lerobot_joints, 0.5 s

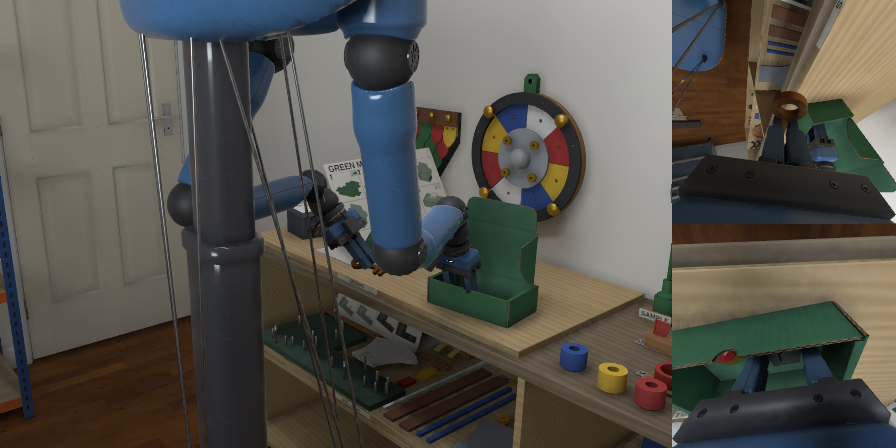R joints -34 10 85 -5 -79 18, 488 38 48, 28 9 -96, -29 96 0, 46. L joints 13 -40 134 30 -73 -96, 295 154 127, 45 -39 -80, 89 26 38, 9. Torso joints 739. Base. Camera -547 -1163 685, 48 83 -29, 87 -50 0
{"right_j1.pos": -34.2, "right_j2.pos": 9.7, "right_j3.pos": 85.1, "right_j4.pos": -5.0, "right_j5.pos": -78.5, "right_j6.pos": 17.6, "right_grip.pos": 49, "left_j1.pos": 13.0, "left_j2.pos": -39.7, "left_j3.pos": 133.8, "left_j4.pos": 30.4, "left_j5.pos": -72.7, "left_j6.pos": -96.2, "left_grip.pos": 9, "t1.pos": 739.1, "forward.pos": 0.0, "left.pos": 0.0, "turn_left.pos": 0.0}

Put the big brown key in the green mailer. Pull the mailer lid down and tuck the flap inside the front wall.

{"right_j1.pos": -34.1, "right_j2.pos": 9.9, "right_j3.pos": 83.4, "right_j4.pos": -5.0, "right_j5.pos": -77.1, "right_j6.pos": 17.8, "right_grip.pos": 64, "left_j1.pos": 13.0, "left_j2.pos": -39.7, "left_j3.pos": 133.8, "left_j4.pos": 30.4, "left_j5.pos": -72.7, "left_j6.pos": -96.2, "left_grip.pos": 0, "t1.pos": 739.1, "forward.pos": 0.0, "left.pos": 0.0, "turn_left.pos": 0.0}
